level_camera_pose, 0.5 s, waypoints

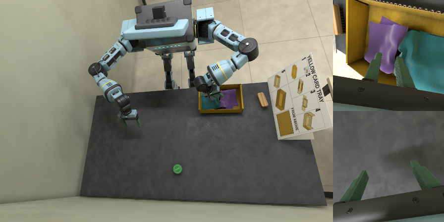R -471 1121 356, 0 88 -48, -100 1 2, 84. L 105 1160 535, 54 84 -4, -84 55 5, 27. Base. Camera 2036, -20 91 36, 98 21 0
R382780339500588452400501502084 L526790384554584496416555505027 B500500500

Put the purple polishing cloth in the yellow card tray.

L532779383529596498404529506036
